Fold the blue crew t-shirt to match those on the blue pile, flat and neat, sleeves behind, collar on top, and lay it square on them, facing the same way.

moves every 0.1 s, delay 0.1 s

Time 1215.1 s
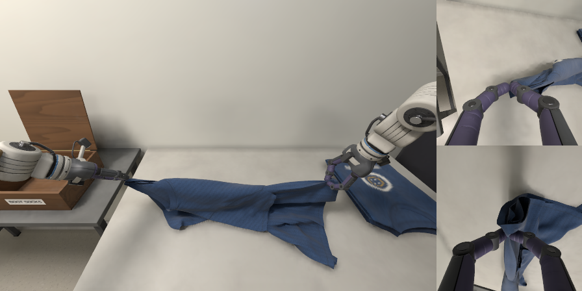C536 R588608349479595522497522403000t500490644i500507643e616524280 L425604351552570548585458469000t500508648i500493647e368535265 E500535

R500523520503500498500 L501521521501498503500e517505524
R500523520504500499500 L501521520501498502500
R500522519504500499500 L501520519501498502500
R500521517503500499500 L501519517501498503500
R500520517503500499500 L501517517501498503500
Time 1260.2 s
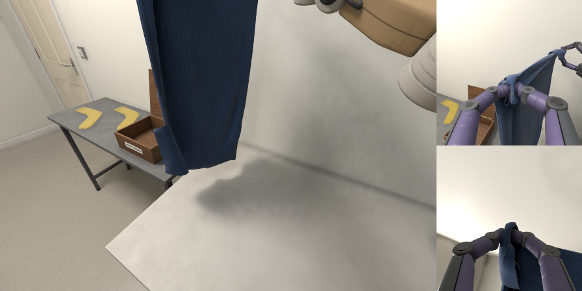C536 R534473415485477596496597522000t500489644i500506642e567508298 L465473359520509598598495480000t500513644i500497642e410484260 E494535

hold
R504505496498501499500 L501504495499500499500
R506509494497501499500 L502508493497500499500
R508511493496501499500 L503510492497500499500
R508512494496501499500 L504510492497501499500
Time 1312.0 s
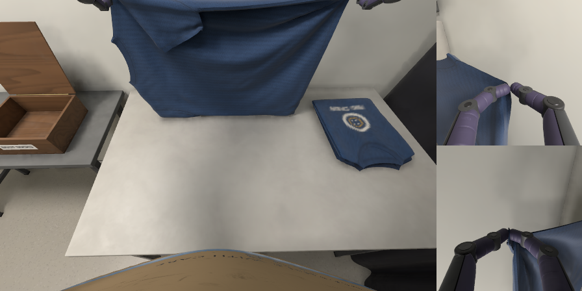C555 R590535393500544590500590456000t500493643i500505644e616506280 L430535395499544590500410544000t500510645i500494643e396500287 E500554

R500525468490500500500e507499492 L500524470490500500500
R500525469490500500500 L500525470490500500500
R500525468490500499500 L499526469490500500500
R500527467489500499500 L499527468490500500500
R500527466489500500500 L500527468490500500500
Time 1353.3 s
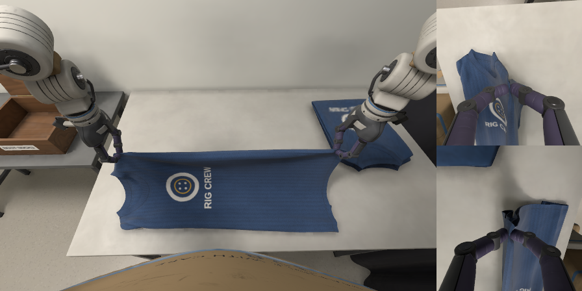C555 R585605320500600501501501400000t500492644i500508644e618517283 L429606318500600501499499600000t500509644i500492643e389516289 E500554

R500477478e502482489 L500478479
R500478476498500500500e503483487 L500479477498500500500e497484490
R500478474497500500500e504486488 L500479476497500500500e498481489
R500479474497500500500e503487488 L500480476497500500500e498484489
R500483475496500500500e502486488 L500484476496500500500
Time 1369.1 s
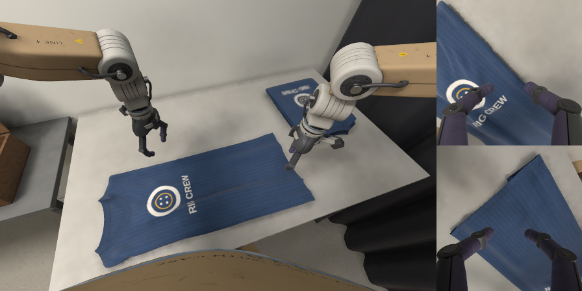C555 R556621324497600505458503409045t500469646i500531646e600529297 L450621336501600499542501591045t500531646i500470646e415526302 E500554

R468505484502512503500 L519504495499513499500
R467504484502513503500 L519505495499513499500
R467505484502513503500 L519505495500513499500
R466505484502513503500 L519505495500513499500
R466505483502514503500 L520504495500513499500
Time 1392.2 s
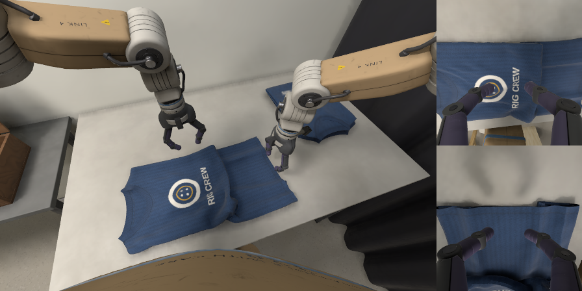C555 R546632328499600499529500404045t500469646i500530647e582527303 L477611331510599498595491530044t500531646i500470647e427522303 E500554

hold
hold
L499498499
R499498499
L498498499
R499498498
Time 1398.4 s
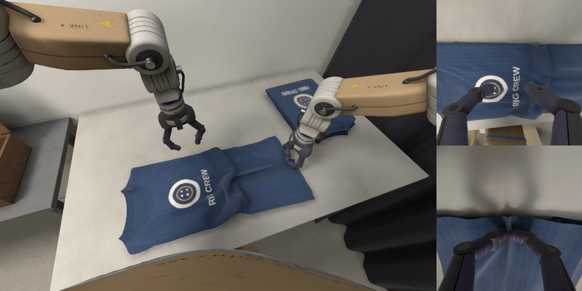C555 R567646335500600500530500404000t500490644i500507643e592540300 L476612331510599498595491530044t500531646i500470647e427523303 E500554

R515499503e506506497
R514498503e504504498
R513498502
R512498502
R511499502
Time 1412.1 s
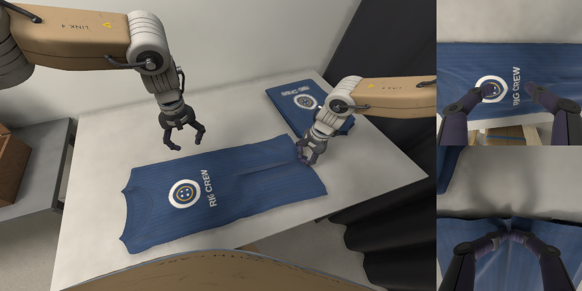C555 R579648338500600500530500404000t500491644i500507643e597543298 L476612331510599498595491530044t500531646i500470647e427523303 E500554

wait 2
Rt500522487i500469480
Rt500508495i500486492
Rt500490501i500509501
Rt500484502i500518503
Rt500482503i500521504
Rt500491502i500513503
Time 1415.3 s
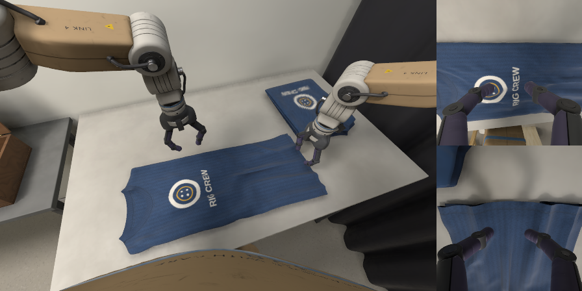C555 R575637336499600501522502403045t500469646i500531647e601536297 L477612331510599498595491530044t500531646i500470647e428523303 E500554

R474490485502514502500 L502504498500501501500
R473489484502515502500 L503504499
R473489483501515502500 L503504499500500501500
R473489483501515502500 L502504499
R472489483502516502500 L503504499500500501500
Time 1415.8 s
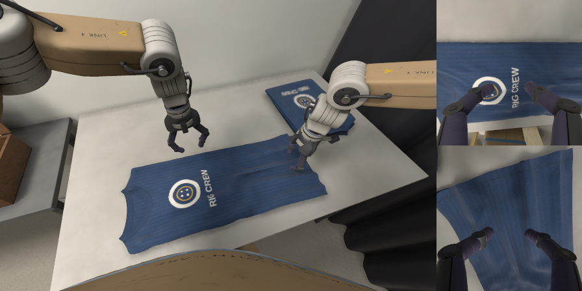C555 R561631328497600506493505400045t500469646i500531647e601535297 L479616331508600497595494530044t500531646i500470647e431525304 E500554

R472489483502516502500 L503504499
R472489483502516501500e484497507 L503504498500500501500
R471489483501517502500e482496508 L503504499
R471490483501517502500 L502504499499500501500
R471491482501516502500 L502504499
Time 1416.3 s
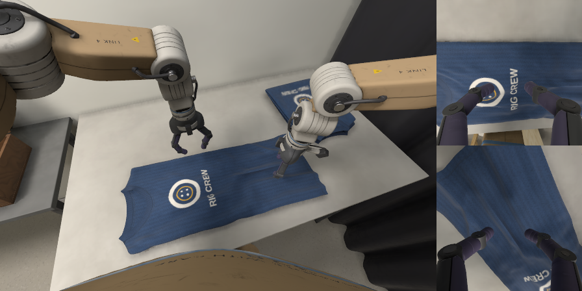C555 R546626320496599510463508407045t500469646i500531647e595533299 L481618331506600496595495530044t500531646i500470647e435527304 E500554

R470494482501516502500 L503505498500500501500
R469499483501516503500e472498508 L503505499
R469502483501515503500e470496507 L502505499
R469502483501515503500 L502505499500500500500
R469502483501515503500e469502504 L502506499499500501500
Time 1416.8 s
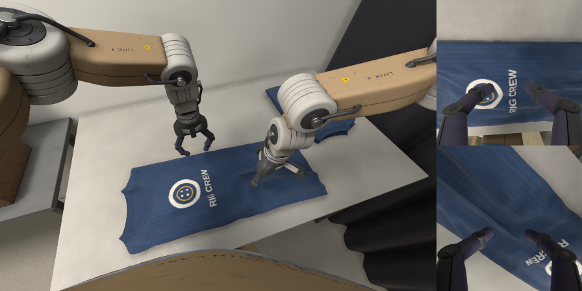C555 R530626311496599514438508422045t500469646i500531647e582533303 L482622331505600496595497530044t500531646i500470647e439529304 E500554

R471502484500515503500e468499502 L502506499
R472502485500514503500e470499502 L502505499
R473502485501514503500 L503504498
R473501485501514503500 L503504498500500500500
R474501485501513503500e471499498 L502504499
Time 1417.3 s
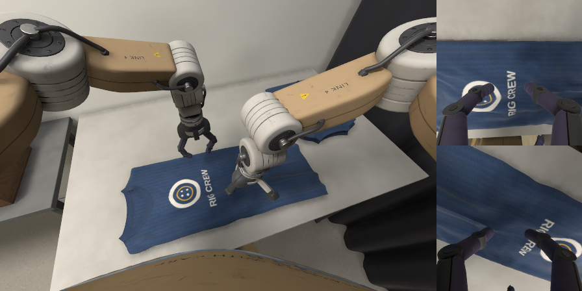C555 R515627304495599516419505441045t500469646i500531647e565533304 L484625331504600494596498530044t500531646i500470647e443532303 E500554

R476502486501512503500e471495496 L501504499500500501500
R477502487501511502500 L501504499
R478501487500511502500 L502504499
R480501488500510502500 L502504499499500500500
R481501489501510503500 L502503499
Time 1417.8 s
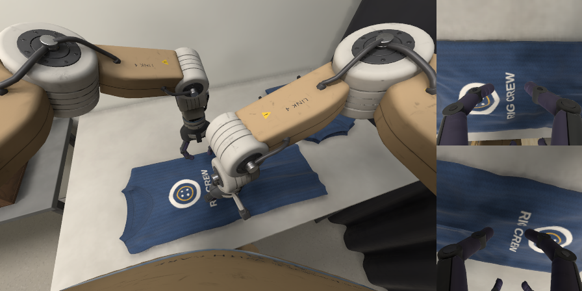C555 R503629297494598518408502460045t500469646i500531647e550534302 L485628332503600494596499530044t500531646i500470647e446534303 E500554

R483500490501509502500 L502502498
R487500492501506501500 L501501498
R494500495500503501500
R499499498
hold
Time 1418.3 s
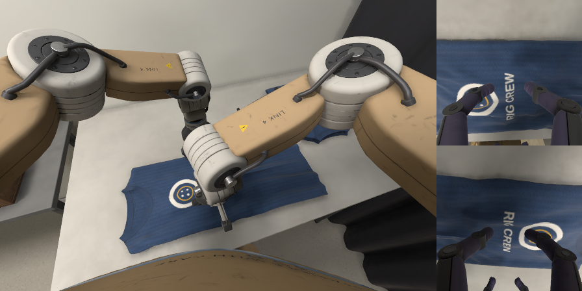C555 R496630294494598519404500471045t500469646i500531647e542536299 L486629332503600493596499529044t500531646i500470647e448536302 E500554

hold
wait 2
R501499499 L501499498
hold
R501499499 L501499498500500501500
hold
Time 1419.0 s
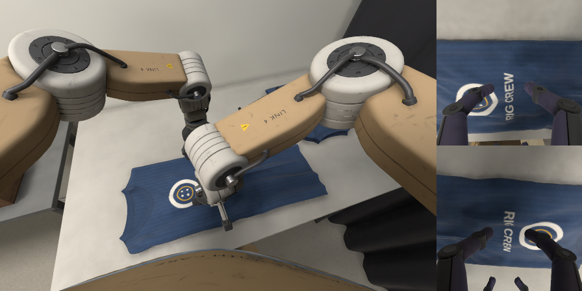C555 R496629294494598519404500471045t500469646i500531647e543536299 L486630332503600493596499530044t500531646i500470647e448536302 E500554

hold
B500499500
B503491500
B507477500
B510466500
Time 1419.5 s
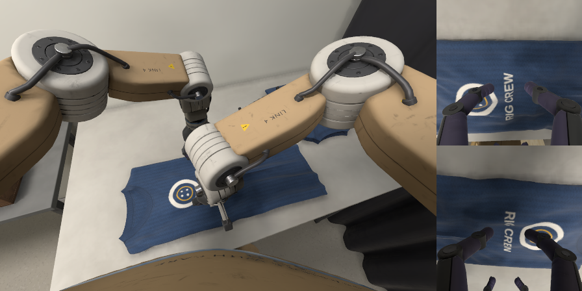C555 R497629294494598520404500471045t500469646i500531647e544537300 L486629332502600493596500530044t500531646i500470647e450536302 E500554

B511465500
R502499499 B508473500
B504487500
hold
hold
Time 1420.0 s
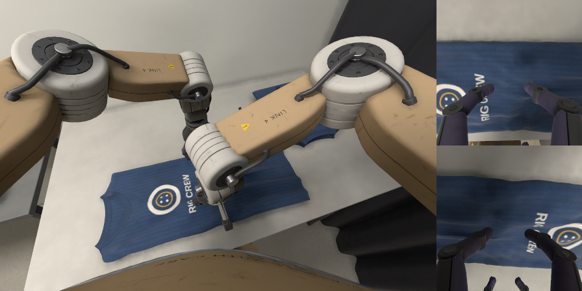C555 R496630294493598519404499471045t500469646i500531647e540536298 L485630331501600493596501530044t500531646i500470647e446536301 E500554

hold
hold
hold
hold
hold
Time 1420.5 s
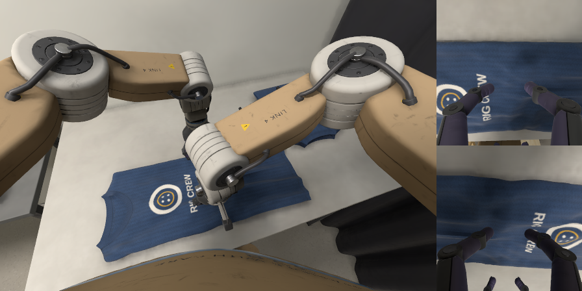C555 R497630294494598519404500471045t500469646i500531647e542537299 L486630332502600493596500530044t500531646i500470647e449536302 E500554

R500508498 L499508499
R500517498500501500500 L500517499500501500500
R500521498 L500521499
R500521498499501500500e503522499 L500520499501501500500
R500521497499501500500e504525498 L500520499501502500500
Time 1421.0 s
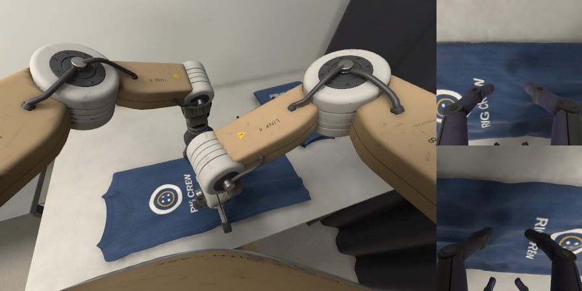C555 R497636294494598519404500472045t500469646i500531647e542541299 L486636332502600492596500529044t500531646i500470647e451540301 E500554

R501520497e502522497 L499520499
R501515498500501500500 L500515499
R500509499 L500509499
R500506499 L500506499
R500506499 L500506498
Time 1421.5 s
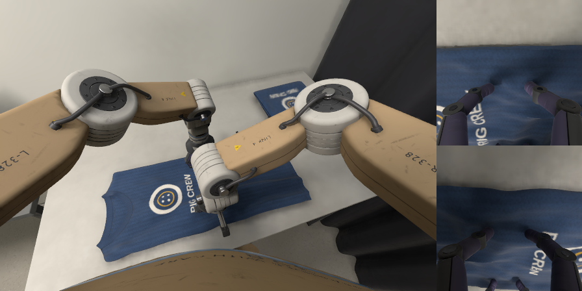C555 R497645293495598518404500473045t500469646i500531647e542550297 L486645332502600493596500527044t500531646i500470647e455547299 E500554

R500506499 L500506498
R500506498e504509499 L499505498
L499503498
hold
Rt500501500
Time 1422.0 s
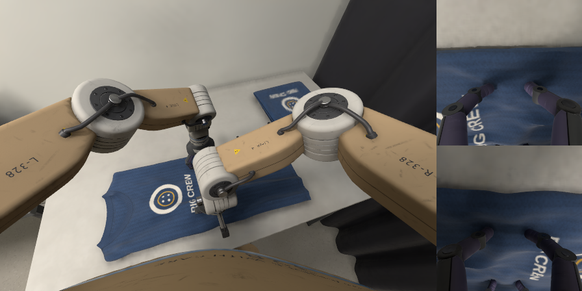C555 R496648294495598518404500473045t500468646i500530646e543554297 L486648333502600493596500527045t500531646i500470646e456550298 E500554

hold
Rt500505500i500496501 Lt500496500i500504500
hold
Rt500505500i500495500 Lt500495500
Rt500502500i500498500 Lt500496500i500504500
Rt500512497i500482495
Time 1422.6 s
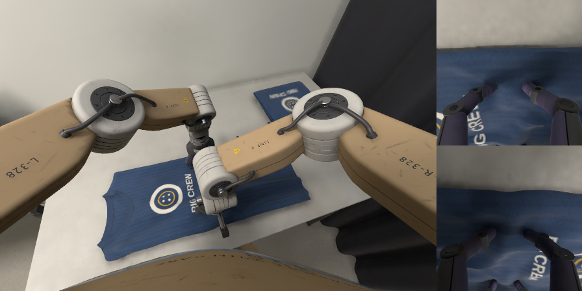C555 R496648294495598518404500473039t500472646i500528647e543554297 L486648333502600493596500527039t500527646i500472646e456550298 E500554

Rt500524491i500466486
Rt500530487i500459479 Lt500489497i500515496
R500500499t500518493i500476489 L499502497500500500500t500478492i500531488
Rt500509498i500489497 L499501497t500473488i500538482
Rt500510497i500488496 Lt500478490i500529485
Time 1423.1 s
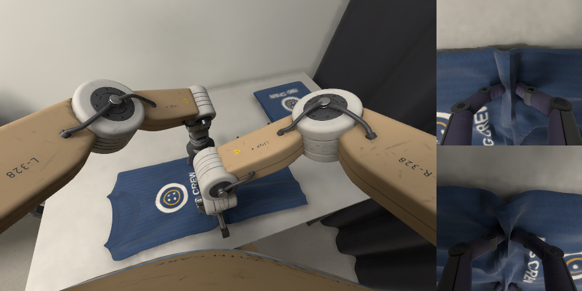C555 R497649293495598518404500473003t500488642i500507641e543554297 L486649333502600493596500527005t500512641i500491641e456550298 E500554

Rt500513495i500483493 Lt500479490i500527485
Rt500512496i500485494
Rt500509497i500489496 Lt500481491i500527486
Rt500506498i500493498 Lt500483493i500524488
Rt500504499i500497500 Lt500485494i500521490
Rt500502500i500499501 Lt500487495i500518492
Rt500500501i500502502 Lt500491497i500513495
Lt500494498i500508497
Rt500505499i500495498 Lt500490496i500514494
Rt500515493i500480490 Lt500480490i500527485
Rt500524487i500467479 Lt500475486i500534478
Rt500527484i500464475 Li500534478
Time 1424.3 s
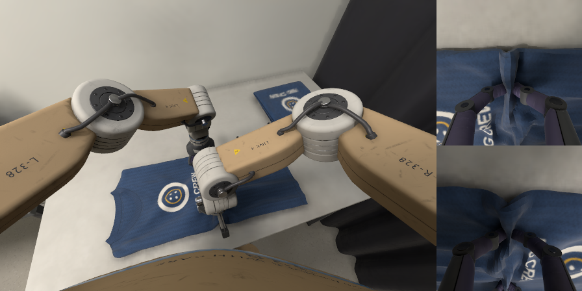C555 R496648293495598518404500473002t500490644i500508644e543554297 L486648333502600493596500527004t500510644i500490643e456550298 E500554

Lt500475485
Li500534478
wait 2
R500497499 L499497498
R500494499 L499494498
R500492499 L498492498
R500490499 L499490498
R500489498 L499488498
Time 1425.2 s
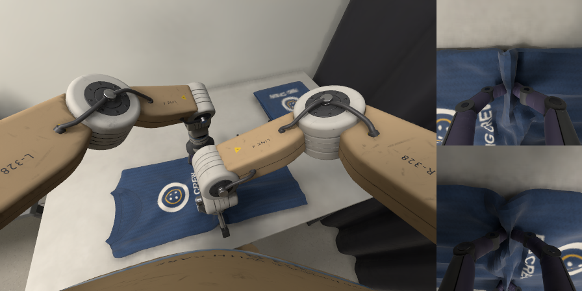C555 R497647293495598518404500473001t500490644i500508644e543553297 L486647333502600493596500527003t500510643i500490643e455549299 E500554

R501488498 L499487498
R501485499 L499484499
R500482499 L500482498500500499500
R500479499e499482503 L499478498
R500477498e498476503 L499477498500500499500
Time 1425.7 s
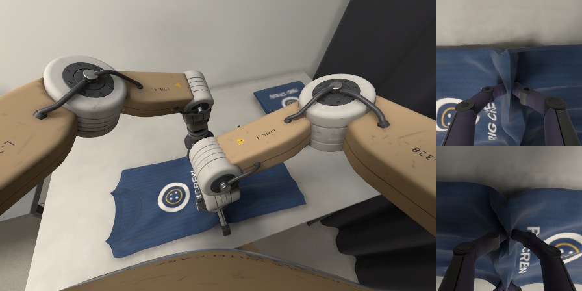C555 R497639293495598518404500473001t500490644i500508644e543548298 L486639333503600494596499527003t500510643i500490643e452543301 E500554

R500477498e499474503 L499476498500500499500
R500477498500500500500e500477502 L499476499500500499500
R501477499e500476501 L500477499500500499500
R501477499e500476501 L500477499500500499500
R500479498e500477499 L500479498500500499500
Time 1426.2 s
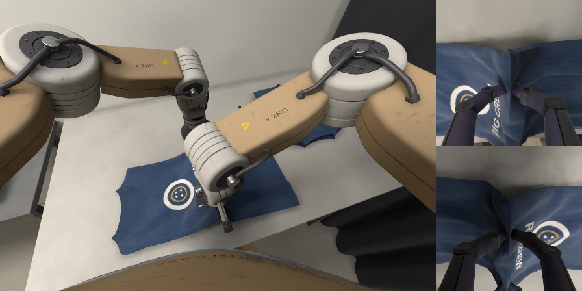C555 R497628293494598519404500473001t500490644i500508644e543535299 L486628333504600494596497527003t500510643i500490643e446534303 E500554

R500479498e501479499 L499479498500500499500
R501481499e502482499 L500481498500500499500
R501482499e503483499 L500482499500500499500
R500484499 L500483499
R500487498 L500486499500500499500
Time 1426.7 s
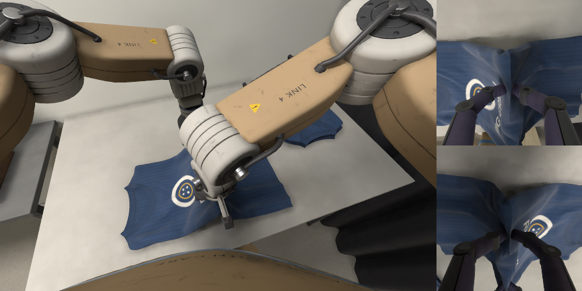C555 R497617293494598518404500473001t500490644i500508644e542525298 L486617333507600495596495527003t500510644i500490643e443528303 E500554

R500491499 L500491498
R501496499
hold
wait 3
L500499499
L501499499
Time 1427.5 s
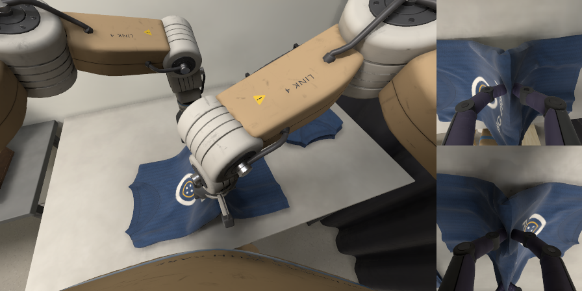C555 R497615293495598518404500473001t500490644i500508644e543522298 L486614333507600495596494527003t500510644i500490643e442525303 E500554

hold
hold
hold
R500494499 L500494498
R500488499e502487498 L499488499500499499500
R501485499e503482497 L499485499
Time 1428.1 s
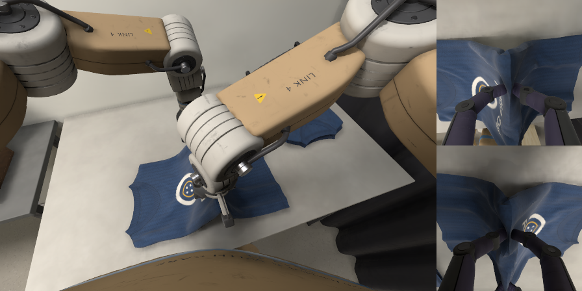C555 R497614293495598518404500473001t500490644i500508644e543522298 L486614333507600495596494527003t500510644i500490643e442525303 E500554

R501485498e503484497 L500485498501500498500
R500484498e503486497 L500483499
R500482499e504486497 L500482500500500498500
R501481499499500500500e506482496 L500481499500500498500
R501480499e505479494 L500480499500500498500
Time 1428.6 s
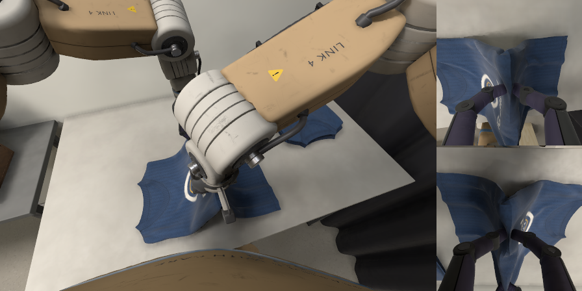C555 R497605293494598518404500473001t500490644i500508644e544513296 L486605333511599496596491527003t500510644i500490643e439520303 E500554

R500479498e505481494 L500479499500500498500
R500478498 L499479499500500498500
R501479499 L499479499500500498500
R501478499499500499500 L500477499500499497500
R501477499 L500476499e496484495
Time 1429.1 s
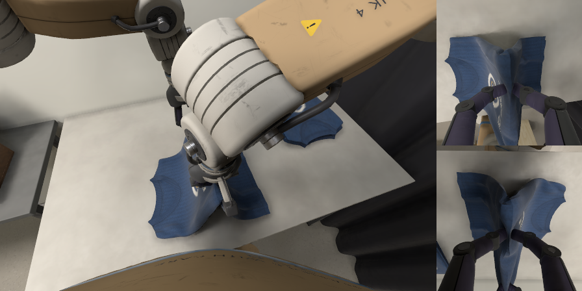C555 R497594292494598517404499473001t500490644i500508644e546503293 L486594334515599496595487527003t500510644i500490643e435514301 E500554

R500477499 L500476499500500498500e498483494
R500476499e506482491 L500476499500500498500
R501475500499500500500e507478487 L500476500500500497500
R501475500e507481489 L500476500501500497500i500534478
R501476500499500500500e506486492 L500475500501500497500
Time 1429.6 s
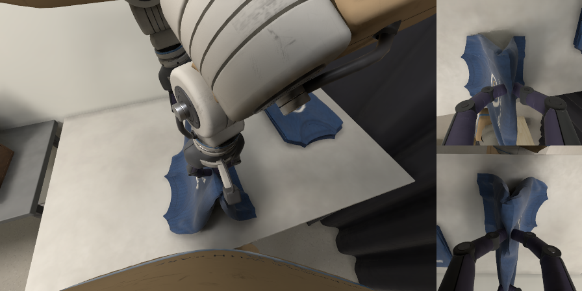C555 R497582293495599516404500473001t500490644i500508644e549494288 L485582334520598497594482528003t500510644i500491643e433507299 E500554

R500476500499501500500 L500476500500500498500
R500476501499500499500 L500477500500500498500e502485492
R501477501499500499500 L501477499500500498500
R501478500 L500477499500499498500
R500479500499500500500e503488490 L500479500500499498500
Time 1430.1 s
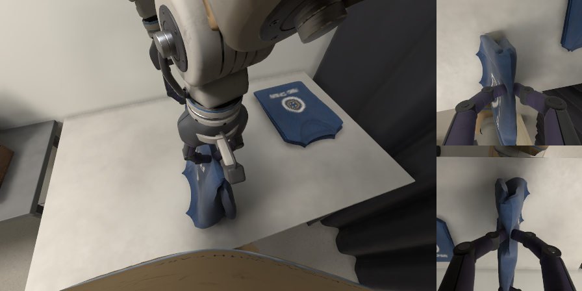C555 R497570294496599515404500473001t500490644i500508644e552487284 L486570335523597497594478528003t500511644i500491643e431499295 E500554

R500479500e503485486 L500480500501500498500
R501480500499500500500e502487487 L500480499501500498500
R501481500 L500480499500500498500
R501482500499500500500 L501482500500500498500t500474485
R501483500 L501484500500500498500
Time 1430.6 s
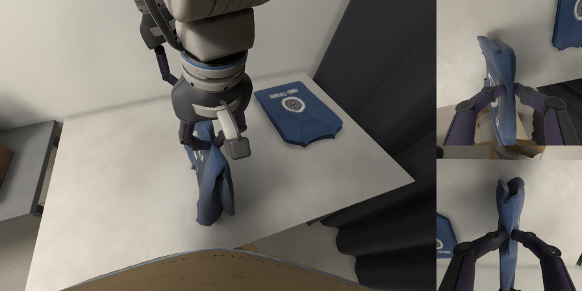C555 R497560294496599513404500473001t500490644i500508644e554481278 L485560336527596498592475528003t500511644i500491643e432494293 E500554

R500485500499500499500 L500485499500500498500
R500487499 L500486499i500534478
R500492498 L500492498
hold
hold
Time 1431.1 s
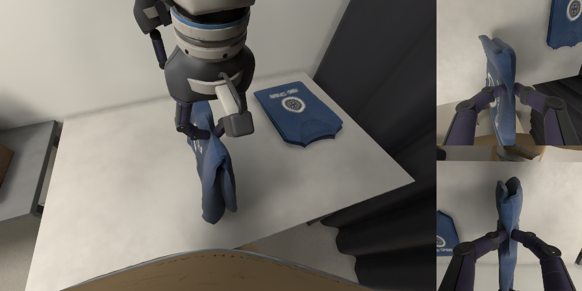C555 R497554295497599512404500473001t500490644i500508644e553478275 L485554336529596498592473528003t500511644i500491643e433492291 E500554

R501499499
hold
hold
hold
R502499498
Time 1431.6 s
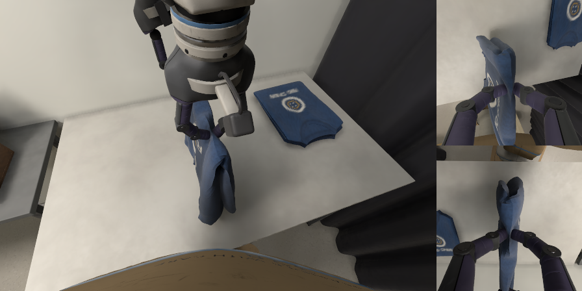C555 R497554295497599512404500473001t500490644i500508644e553478275 L486555336529596498592473528003t500511644i500491643e433492290 E500554

hold
R501499499
hold
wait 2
L500498498501500500500
hold
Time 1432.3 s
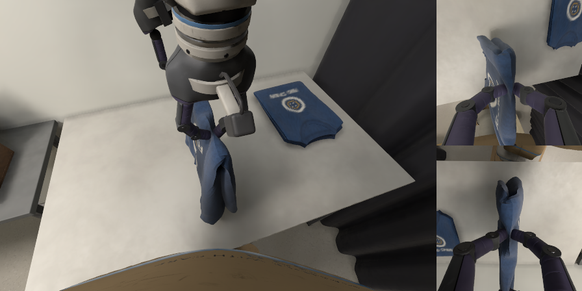C555 R497554295497599512404500473001t500490644i500508644e554478275 L486555336529596498592473528003t500511644i500491643e433492290 E500554

hold
hold
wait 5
R504498502500497500500 L500499501499497500500
R508498506500494500500 L499498503498494500500
R511498507501493500500 L500498503498493500500
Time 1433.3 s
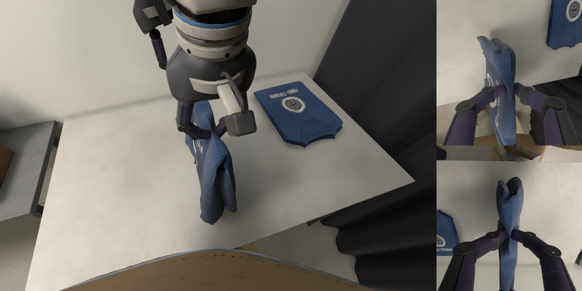C555 R497554295497599512404500472001t500490644i500508644e554478275 L485554336529596499592472529003t500511644i500491643e433492290 E500554

R512497508501493500500 L500497503499492500500e504498499
R512497508501492499500 L500497502499492501500
R512497508501491499500 L499497502499492501500
R513497508501491499500 L499498502499491500500
R514497509501490500500 L500498502499490500500
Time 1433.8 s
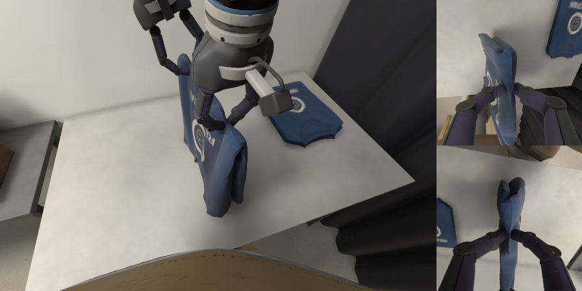C555 R503554300496599512409501458001t500490644i500508644e560478276 L485554339528596500587474543003t500511644i500491643e435491290 E500554

R514497510502489500500 L500497501499489501500
R514497510502489499500 L500497501499489501500e506498498
R514497510502489499500 L501496500499490501500
R514497511502489499500 L500497499499489501500
R515496512502489499500 L501497500499488500500
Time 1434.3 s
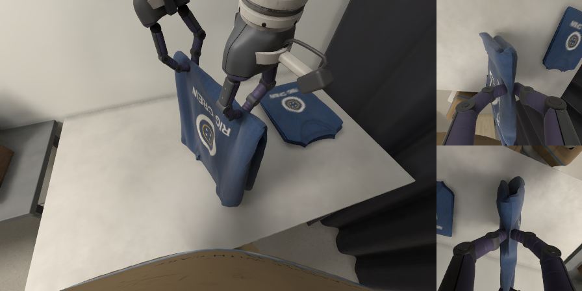C555 R510553306494599514419503441001t500490644i500508644e567477276 L485553341527596503577476559003t500511644i500491643e436491289 E500554

R515496513502488499500 L501497500500488500500
R515497513503488499500 L501497499500488501500e500497498
R515497513503488499500 L501497498500488501500
R515497513503487499500e510498497 L502496498500488500500
R514496515504487499500 L502497498501487500500
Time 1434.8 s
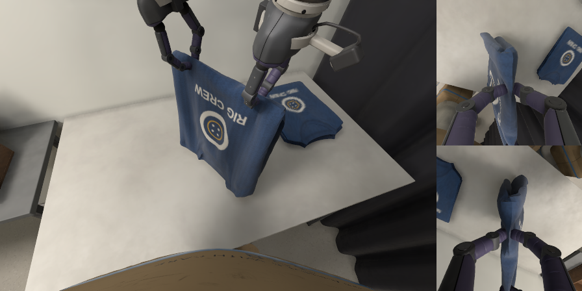C555 R518552313492598516434507425001t500490644i500508644e574477276 L485552341525597508563478575003t500511644i500491643e436490289 E500554

R514496515504487499500 L503497497501487500500e500497497
R514496515504487499500 L503497497501487500500
R514496515504487499500 L504496497501487500500
R513496515504487498500 L504496496501487500500
R512497515504487498500 L505497496502488499500
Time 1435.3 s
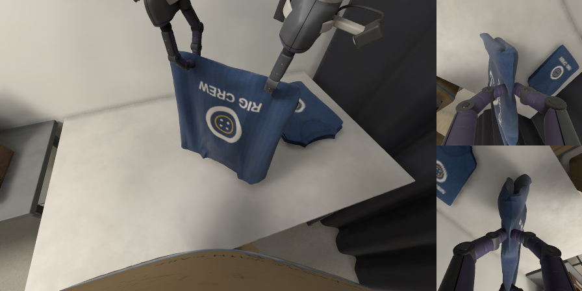C555 R526550322489597520454513412001t500490644i500508644e579477274 L487550341522596515543477587003t500511644i500491643e435488288 E500554

R511496515505488498500 L505497496502488499500e501496497
R511496515505488499500 L505497496502488499500
R511496515505487499500 L505496496503487499500
R510497515505488498500 L506497496503487499500
R509497515505489498500 L506497496502488499500t500473484
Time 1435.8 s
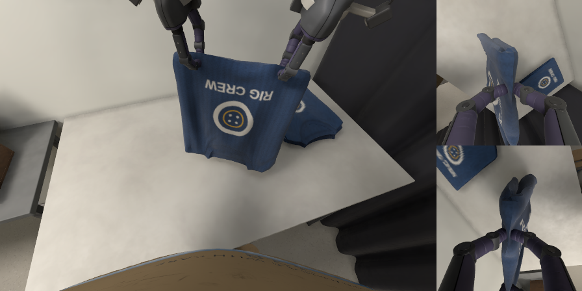C555 R532550331486596524477521405001t500490644i500508644e583477274 L490550340519595523522473594003t500511644i500492642e435487286 E500554

R508497514504489498500 L506497496503489498500e506497497
R508497513504489498500 L506497496503489498500e505495495
R507497512505489498500 L506497495503490498500e506496496
R507496513505489498500 L507497495503490498500
R506497512505490498500 L507497496503490498500
